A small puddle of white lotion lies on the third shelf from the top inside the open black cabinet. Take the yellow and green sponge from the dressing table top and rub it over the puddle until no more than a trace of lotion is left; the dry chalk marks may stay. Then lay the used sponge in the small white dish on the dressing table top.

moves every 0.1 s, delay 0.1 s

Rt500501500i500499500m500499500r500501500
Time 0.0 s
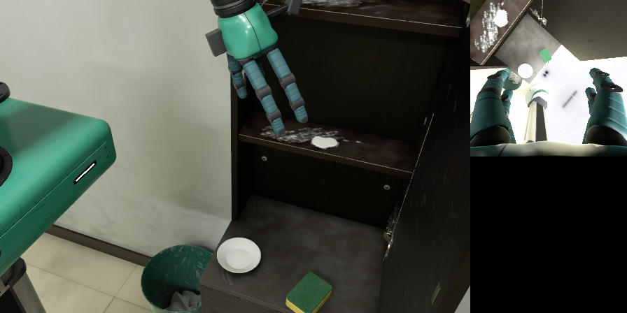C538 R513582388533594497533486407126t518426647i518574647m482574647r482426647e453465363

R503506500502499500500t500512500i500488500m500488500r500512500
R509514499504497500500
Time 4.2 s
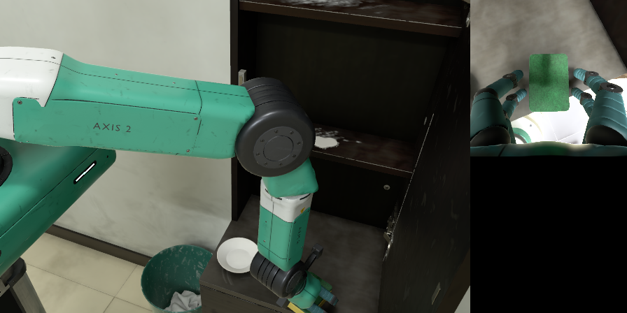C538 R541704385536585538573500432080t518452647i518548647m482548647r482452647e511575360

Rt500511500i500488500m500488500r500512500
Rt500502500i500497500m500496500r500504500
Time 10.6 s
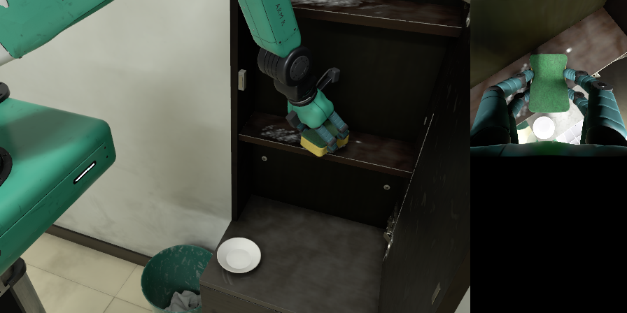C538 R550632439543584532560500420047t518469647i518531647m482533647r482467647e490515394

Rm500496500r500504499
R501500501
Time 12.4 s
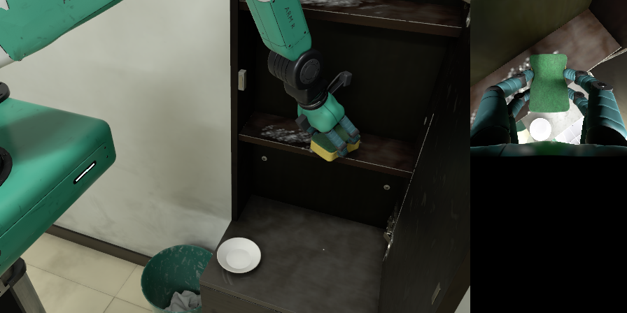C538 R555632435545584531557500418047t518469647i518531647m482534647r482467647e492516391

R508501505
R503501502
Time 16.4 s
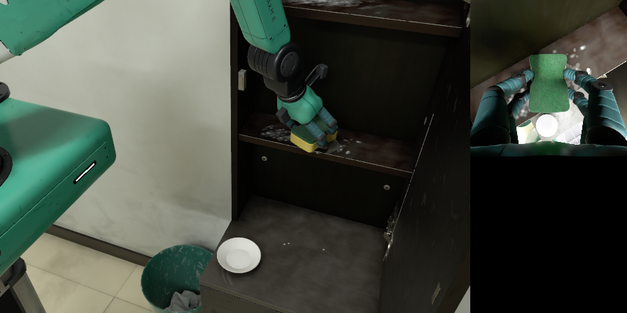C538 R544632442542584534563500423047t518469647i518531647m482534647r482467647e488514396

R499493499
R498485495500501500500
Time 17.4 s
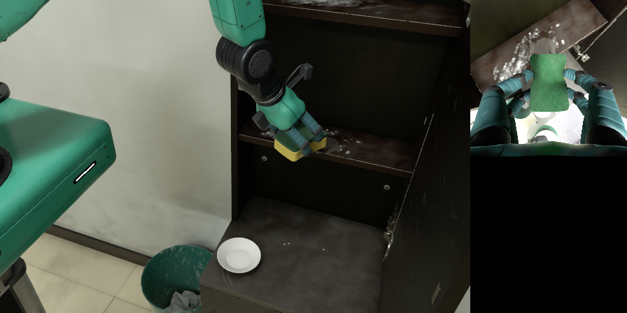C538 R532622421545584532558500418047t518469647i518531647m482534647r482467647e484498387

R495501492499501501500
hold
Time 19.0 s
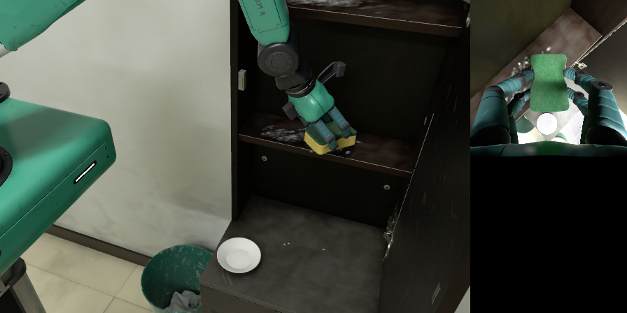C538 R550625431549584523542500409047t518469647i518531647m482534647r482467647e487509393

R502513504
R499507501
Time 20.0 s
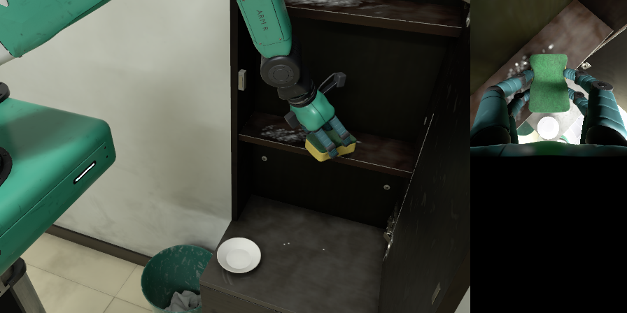C538 R552632434549584522542500409047t518469647i518531647m482534647r482467647e489515395

hold
R498501499
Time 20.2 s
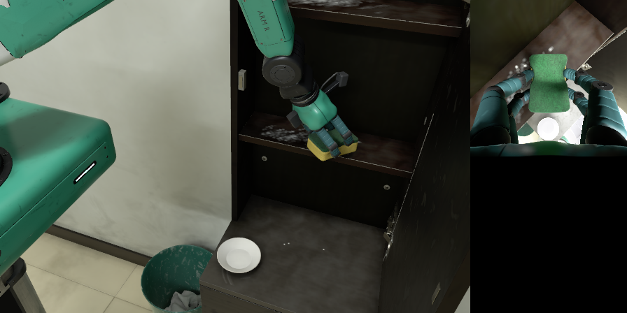C538 R553632434549584522542500409047t518469647i518531647m482534647r482467647e489516395

R495501498
R492501497
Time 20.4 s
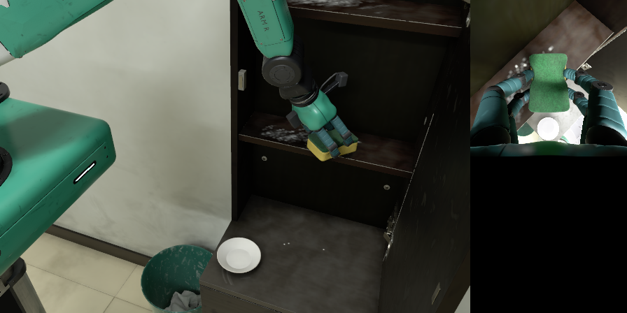C538 R552632434549584522542500409047t518469647i518531647m482534647r482467647e489516395

R492501496
R494500498
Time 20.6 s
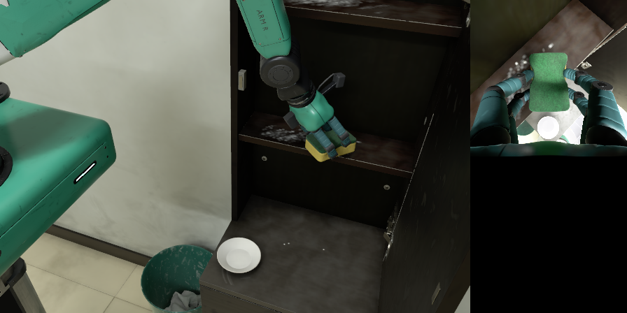C538 R551632433549584522542500409047t518469647i518531647m482534647r482467647e489515395

R498500499
R503500501
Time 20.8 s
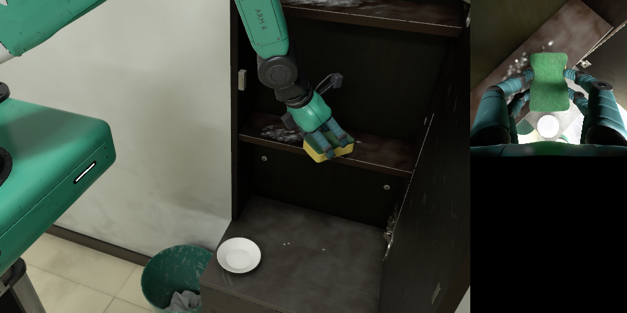C538 R550632433549584523542500409047t518469647i518531647m482534647r482467647e489514395

R506499503
R505496503
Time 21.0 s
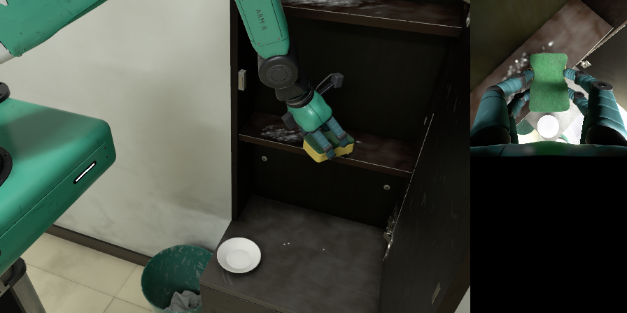C538 R550632433549584522542500409047t518469647i518531647m482534647r482467647e489514395

R502492504500499500500
R499491509500496500500
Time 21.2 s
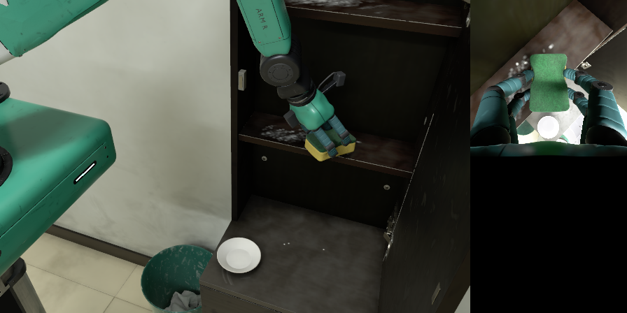C538 R551631434549584522542500409047t518469647i518531647m482534647r482467647e489515395

R497493515500492500500
R495498520500490500500
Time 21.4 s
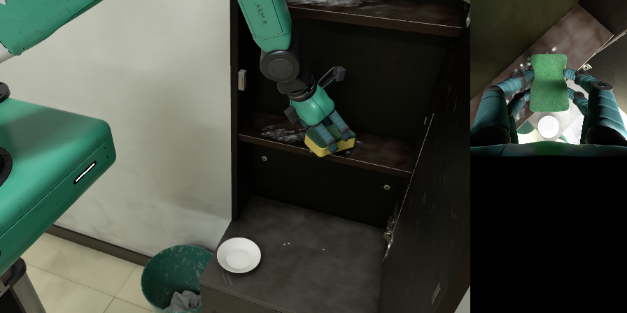C538 R551629436548584524545500411047t518469647i518531647m482534647r482467647e488513395

R496501520500490500500
R496505515500492500500
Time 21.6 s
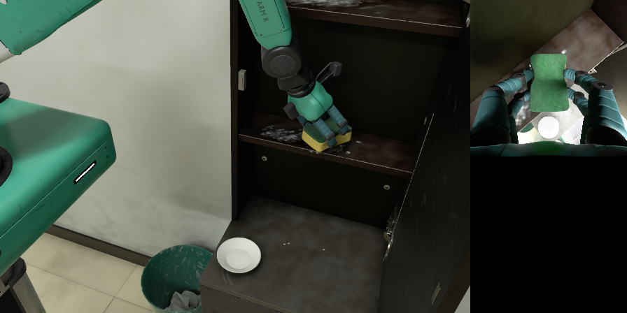C538 R550629440546584528551500414047t518469647i518531647m482534647r482467647e488514395

R498506509500495500500
R498506503
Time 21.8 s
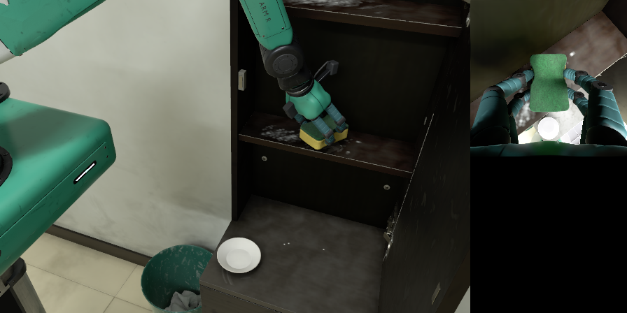C538 R549630443545584530556500417047t518469647i518531647m482534647r482467647e488515396

R497504499501499500500
R497503498
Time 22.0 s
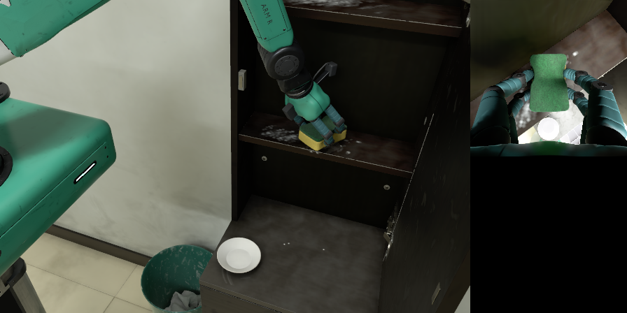C538 R549631443544584530557500418047t518469647i518531647m482534647r482467647e488516397

hold
R502502501
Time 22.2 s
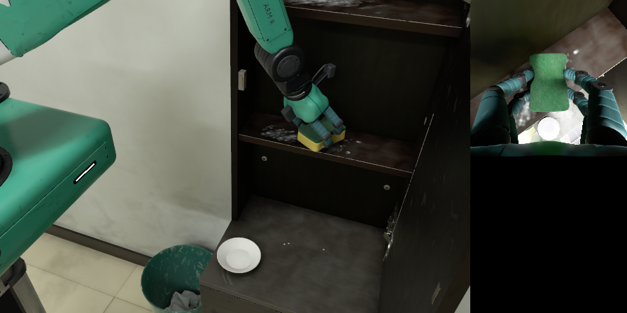C538 R548632443544584531557500418047t518469647i518531647m482534647r482467647e488516397

R503502502
R503502502
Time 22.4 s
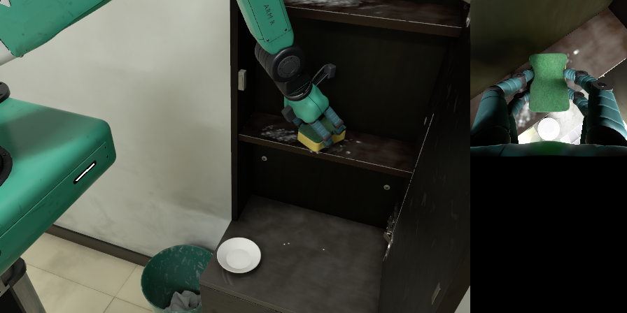C538 R548632443544584531557500418047t518469647i518531647m482534647r482467647e488516397

hold
hold
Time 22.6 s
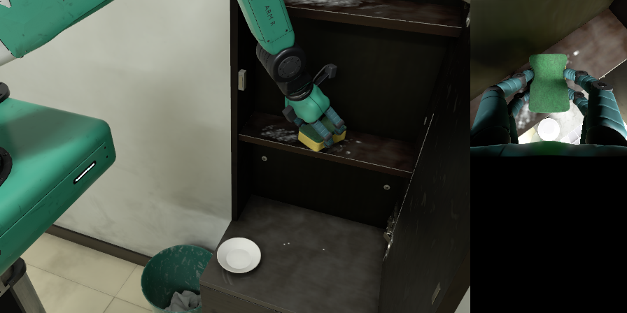C538 R549632443544584531557500418047t518469647i518531647m482534647r482467647e488517397

hold
hold
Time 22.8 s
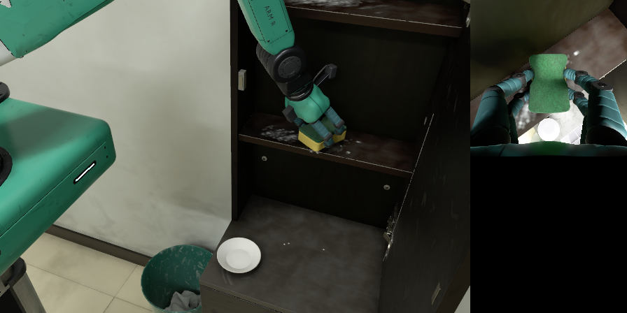C538 R549632443544584531557500418047t518469647i518531647m482534647r482467647e488517397

hold
R498500499
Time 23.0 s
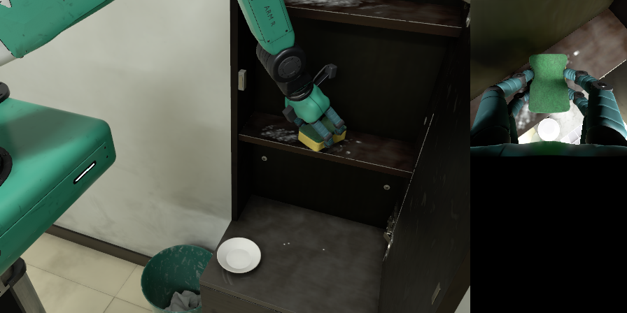C538 R549632443544584531557500418047t518469647i518531647m482534647r482467647e488517397

R495500497
hold
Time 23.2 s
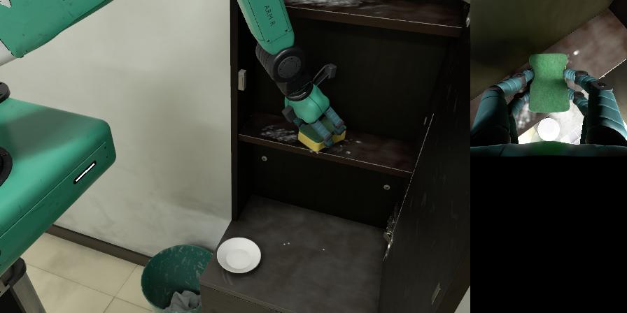C538 R548632443544584531557500418047t518469647i518531647m482534647r482467647e488517397

hold
R502501502
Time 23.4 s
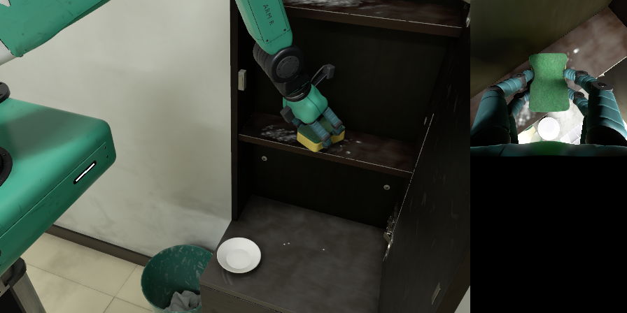C538 R548632442544584531557500418047t518469647i518531647m482534647r482467647e488516397

R505500503
R505500503
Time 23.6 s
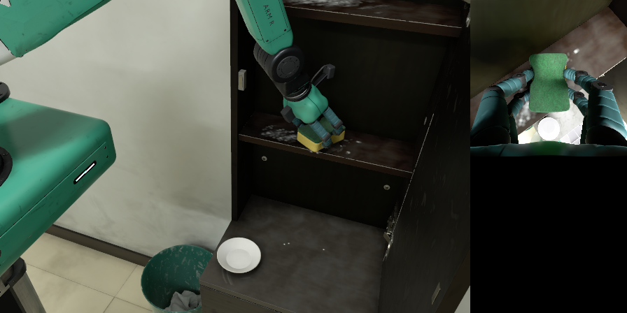C538 R548632443544584531557500418047t518469647i518531647m482534647r482467647e488516397

hold
hold
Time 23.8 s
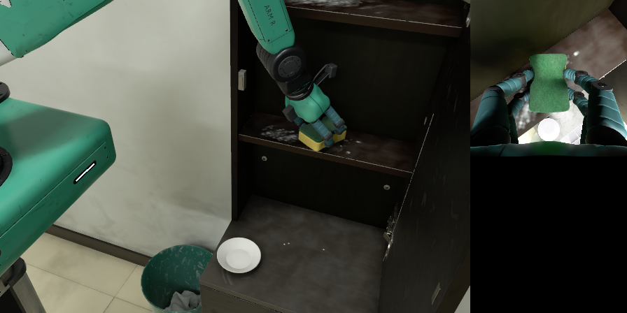C538 R549632443544584531557500418047t518469647i518531647m482534647r482467647e488517397

hold
hold
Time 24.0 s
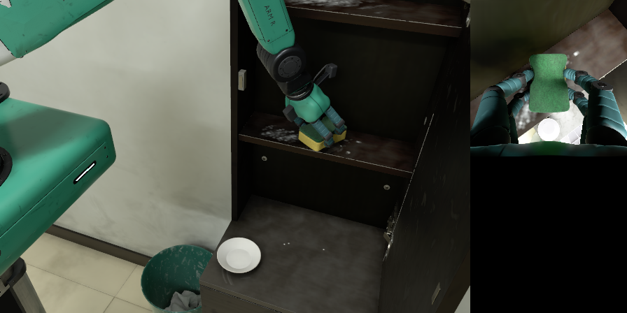C538 R549632443544584531557500418047t518469647i518531647m482534647r482467647e488517397

R499492497500501499500
R497484493
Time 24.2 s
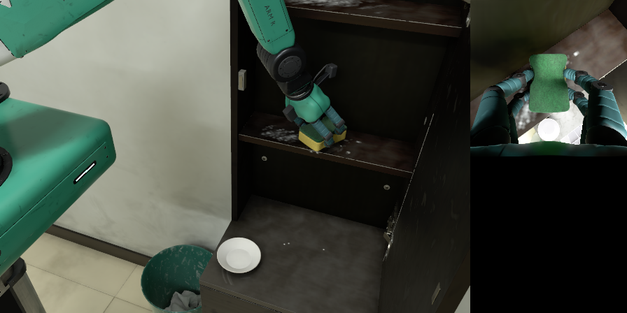C538 R549632443544584531557500418047t518469647i518531647m482534647r482467647e488517397

R491477483500501498500
R484476472500502499500
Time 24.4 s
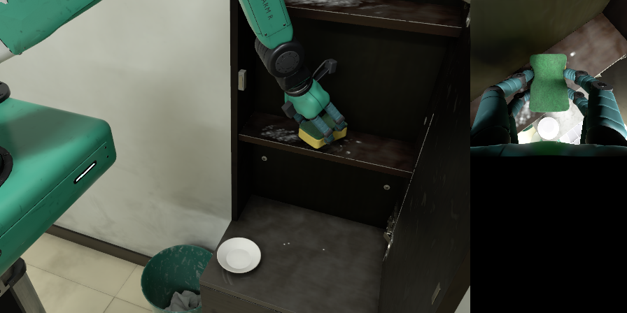C538 R548628441545584531556500417047t518469647i518531647m482534647r482467647e487514396

R475483464500502499500
R469492462500502500500
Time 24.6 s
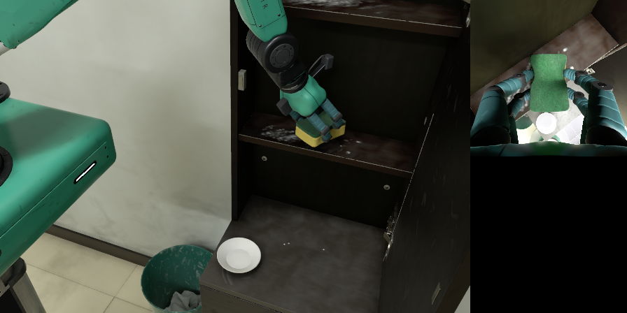C538 R544623435547583530555499416047t518469647i518531647m482534647r482467647e485507393

R468499464
R472500468499500502500
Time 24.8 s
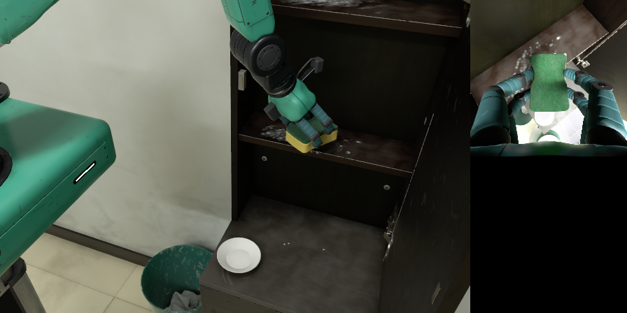C538 R538622427547583530554499416047t518469647i518531647m482534647r482467647e484502390

R479500475
R486501483500500502500
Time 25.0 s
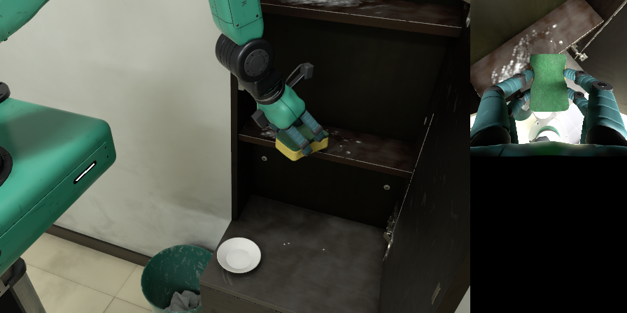C538 R532622421546584529554499416047t518469647i518531647m482534647r482467647e483499388

R493501492
hold
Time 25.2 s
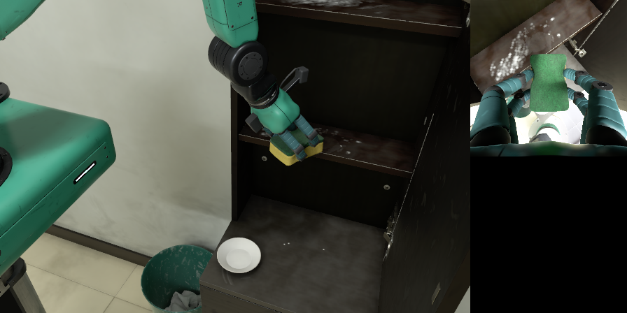C538 R530622418545584530554500416047t518469647i518531647m482534647r482467647e483497387

hold
hold
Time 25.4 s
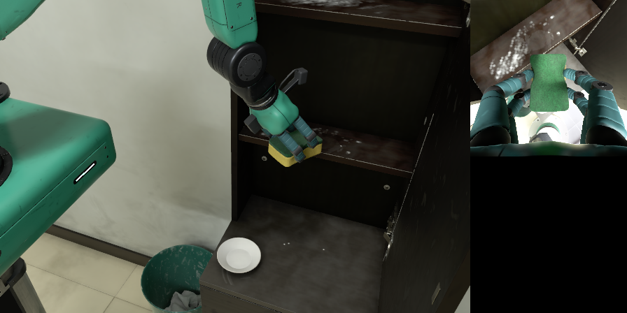C538 R530622418545584530554500416047t518469647i518531647m482534647r482467647e483497386

R497509498499499500500
R492519496
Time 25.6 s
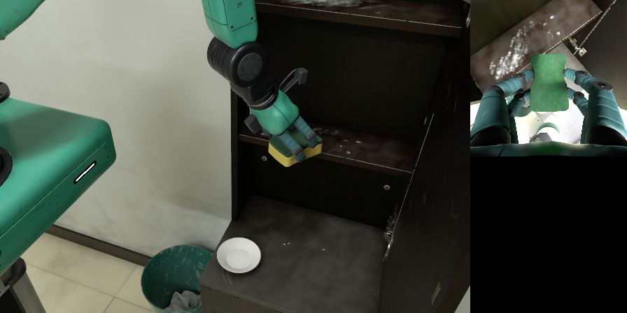C538 R530622418545584530554500416047t518469647i518531647m482534647r482467647e483497386

R486532494500498500500
R482541494500498499500
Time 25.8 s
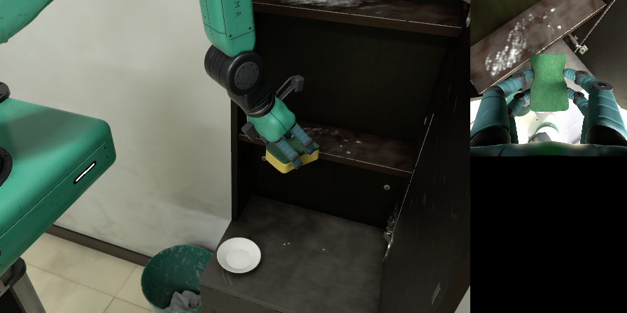C538 R528627417545584529555500416047t518469647i518531647m482534647r482467647e484500387

R480548495500498499500
R480550497501497499500
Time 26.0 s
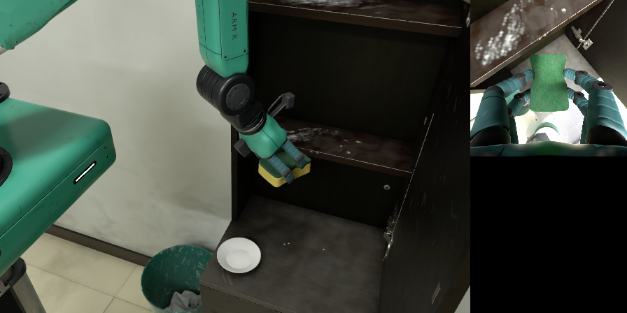C538 R524636415545584530556499417047t518469647i518531647m482534647r482467647e487506390

R480551498501497499500
R480551499501497500500
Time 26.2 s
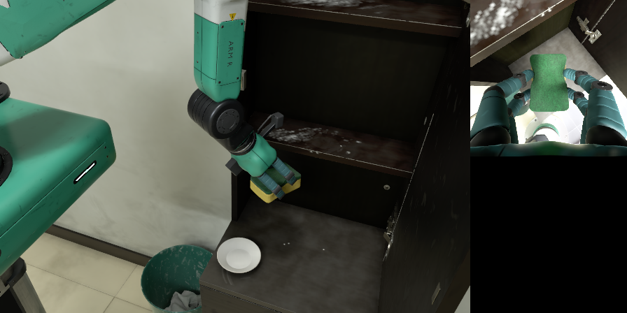C538 R520646415545584532558500419047t518469647i518531647m482534647r482467647e490516394

R478551499500497500500
R478550499500497500500
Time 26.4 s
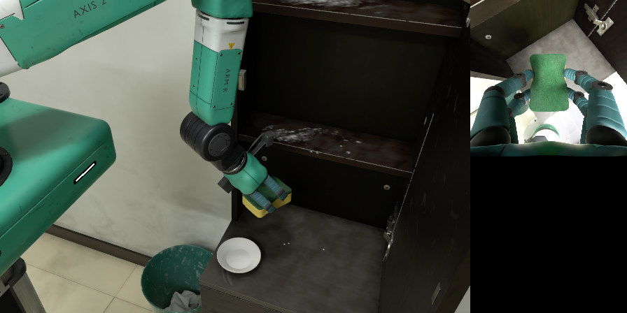C538 R516657415544584533560500420047t518469647i518531647m482534647r482467647e492527397

R477550497500497500500
R479548497500497501500
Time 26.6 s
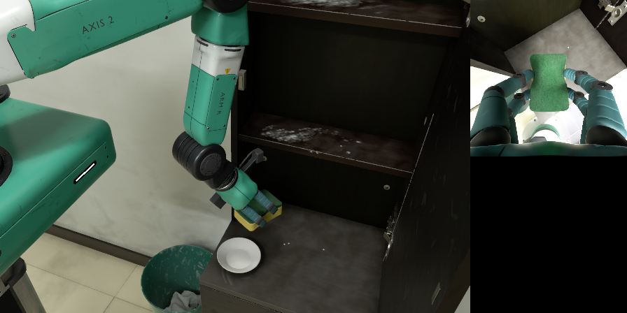C538 R511667415544584533561500421047t518469647i518531647m482534647r482467647e493537400

R481545497500497501500
R483542497500497501500
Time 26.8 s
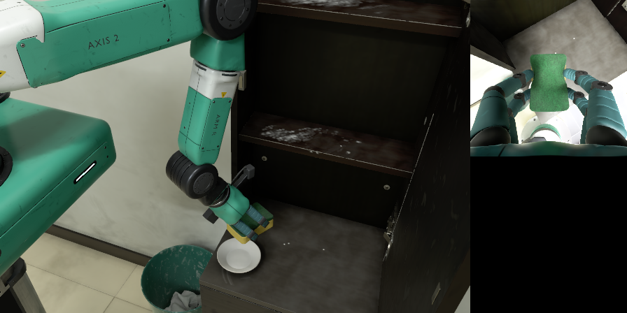C538 R507677414542584534563500422047t518469647i518531647m482534647r482467647e493548402

R487537497
R491533498500498500500
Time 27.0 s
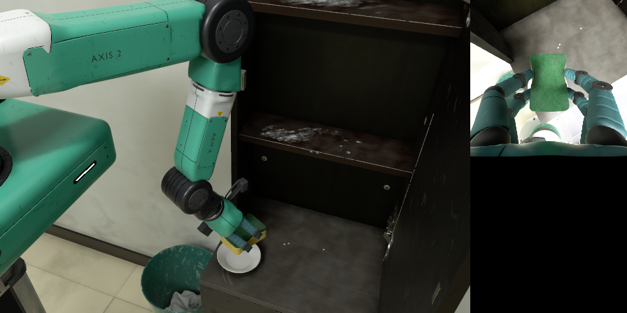C538 R503685413541584535564500424047t518469647i518531647m482534647r482467647e492557403

R495527499
R497523500
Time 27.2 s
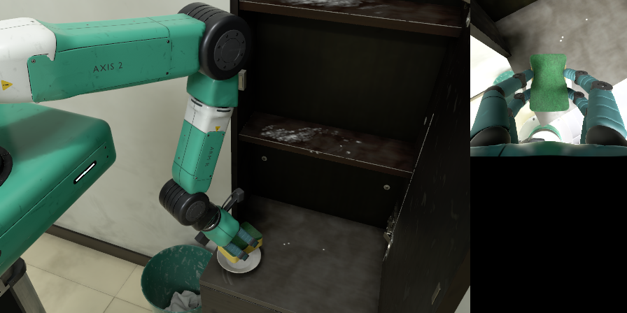C538 R502692413541584536565500424047t518469647i518531647m482534647r482467647e491564403

R499517500
R500512500
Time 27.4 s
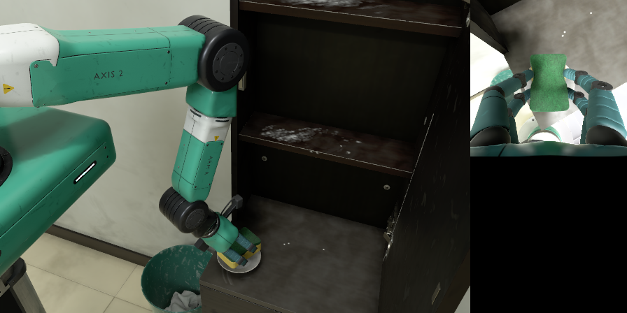C538 R501696413541584536565500424047t518469647i518531647m482534647r482467647e490569403

R500506500
R500502500
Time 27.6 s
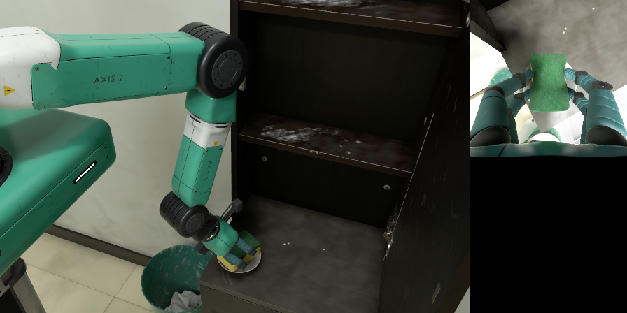C538 R501698413541584536565500424047t518469647i518531647m482534647r482467647e490572403

hold
hold
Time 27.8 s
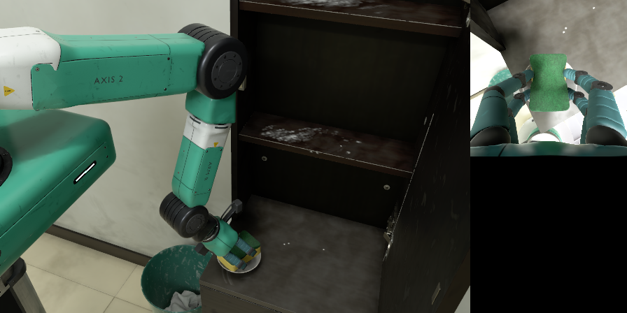C538 R501698413541584536565500424047t518469647i518531647m482534647r482467647e490572403

Rt500499500i500500499m500497500r500502500
Rt500492500i500507500m500505500r500494500
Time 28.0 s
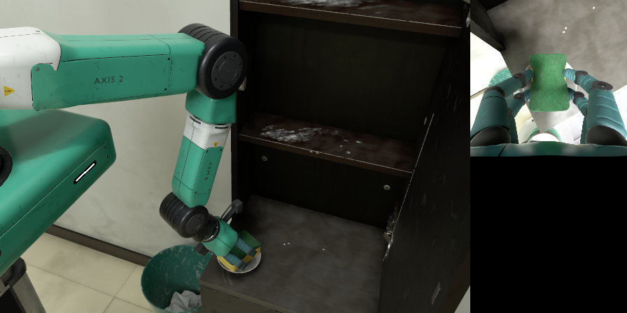C538 R501698413541584536565500424047t518469647i518531647m482534647r482467647e490572403

Rt500485500i500515500m500513500r500486500
Rt500484500i500516500m500515500r500485500
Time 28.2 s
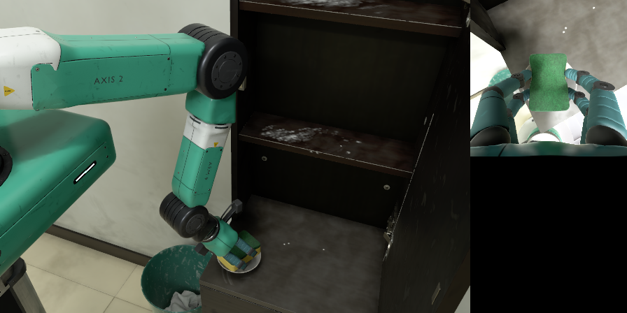C538 R501698413541584536565500424056t518464647i518536647m482537647r482463647e490572403

Ri500512499m500512499r500488499
Rm500506499r500494499
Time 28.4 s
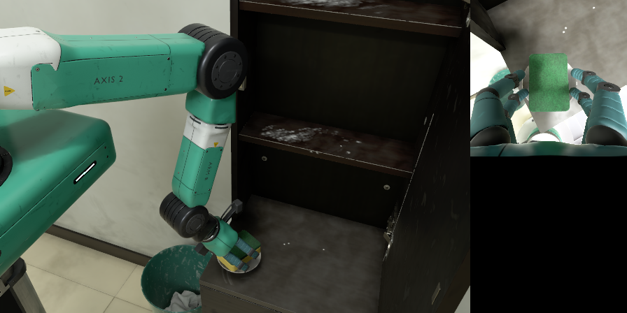C538 R501698413541584536565500424077t518453647i518546647m482547647r482453647e490572403

Rr500498500
Ri500501500
